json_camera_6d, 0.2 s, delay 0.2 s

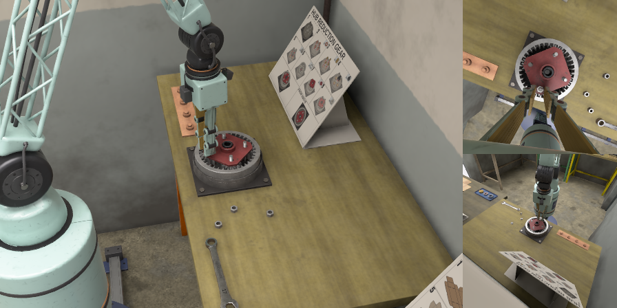R -68 -26 1632, 1 76 65, 46 57 -68, 23. Camera 1938, -1 -76 -65
{"arm": {"position": [-0.068, -0.026, 1.632], "rotation": [0.889, -0.307, 0.339, 0.457, 0.574, -0.680], "gripper": 0.023}}

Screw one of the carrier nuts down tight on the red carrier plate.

{"arm": {"position": [-0.065, -0.024, 1.629], "rotation": [0.453, -0.585, 0.672, 0.891, 0.286, -0.351], "gripper": 0.023}}
